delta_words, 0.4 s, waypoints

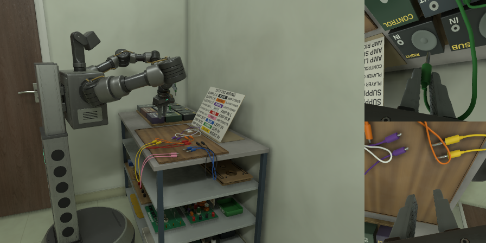R -116 342 1435, -11 96 27, -67 13 -73, 25. L -55 267 1989, 48 87 -14, 22 3 97, 14. Base. Camera 501, 0 26 97, 100 0 0

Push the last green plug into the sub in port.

R right 35 down 42 near 115 tipnear 7 ccw 22 tipright 6 close 4 L right 28 down 69 away 47 tipaway 2 ccw 21 close 13 B500500500
